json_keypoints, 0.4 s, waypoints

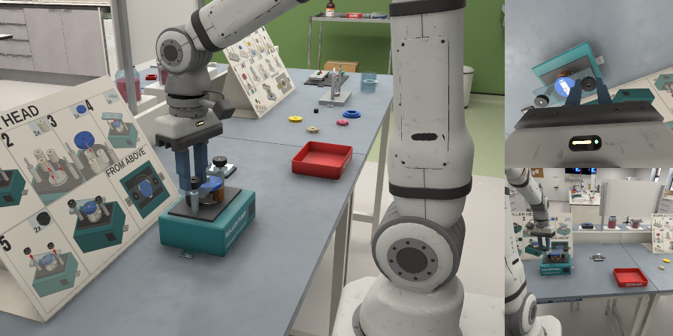R 435 -59 132, 0 0 -100, 37 93 0, 27. Camera 103 647 484, 28 -88 -39, -95 -30 -1
{"arm": {"points": [434.9, -58.8, 251.8, 426.4, -80.7, 131.8, 443.8, -37.3, 131.7]}}

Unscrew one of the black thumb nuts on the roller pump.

{"arm": {"points": [435.2, -58.8, 251.6, 423.8, -87.8, 131.6, 446.4, -30.4, 131.5]}}
